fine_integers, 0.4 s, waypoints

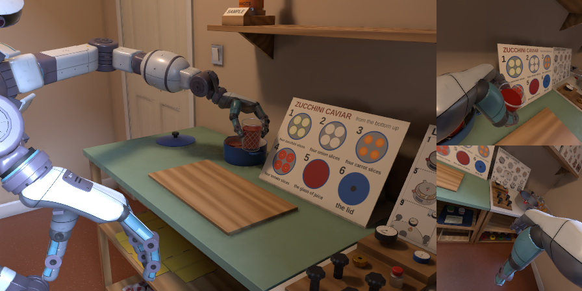R 491 -490 185, 0 0 -100, 100 0 0, 119, tips 21 -14 152, 30 130 154, 6 130 155. L 870 251 163, 15 -69 -71, -98 -20 0, 58, tips 21 -16 153, 29 -94 154, 5 -96 154. Base. Camera 608 -1015 543, 11 94 -32, 99 -12 0
49066,-49031,18524,-22214,-22203,-38,11900,2127,-1355,15192,2995,12956,15361,573,13024,15452,86983,25080,16343,19606,-15987,8142,5831,2127,-1605,15304,2939,-9375,15434,522,-9579,15420,0,0,0

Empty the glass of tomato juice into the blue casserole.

49053,-49051,18592,-22225,-22217,-15,11900,2125,-1353,15192,2996,12954,15362,572,13023,15453,86083,34463,16352,19871,-16155,7804,4385,2420,-4087,14907,2997,-7840,15191,569,-8656,15206,-5,15,0
